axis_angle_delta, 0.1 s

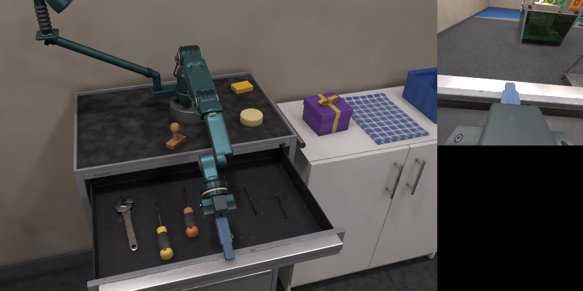R 604 -42 90, 85 1 -53, 0 -100 -1, 0. Camera 1208 -231 882, -77 21 -60, 26 97 0

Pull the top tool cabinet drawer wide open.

position: -0.4 0.0 0.8; rotation: 0.06 1.00 0.00 2.6
